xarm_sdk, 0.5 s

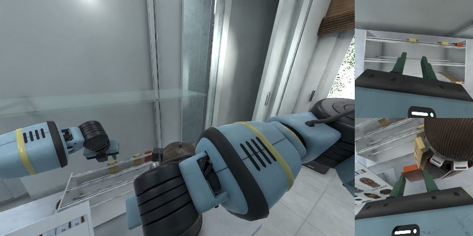R 436 41 277, 55 19 -82, 34 -94 0, 46. L 683 275 237, 51 16 -85, 28 -96 -1, 39. Base. Camera 212 -7 598, 94 -7 -34, -7 -100 0
right.set_servo_cartesian([436.4, 40.7, 276.8, 179.8, -35.4, 19.8])
right.set_gripper_position(352)
left.set_servo_cartesian([683.1, 275.5, 236.9, -179.2, -32.1, 15.7])
left.set_gripper_position(300)
base.move(0.0, 0.0, 0.0)

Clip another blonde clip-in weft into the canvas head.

right.set_servo_cartesian([425.9, 31.6, 275.0, 180.0, -35.3, -11.3])
right.set_gripper_position(265)
left.set_servo_cartesian([731.9, 296.7, 191.2, -179.5, -30.1, 23.3])
base.move(0.0, 0.1, 0.0)
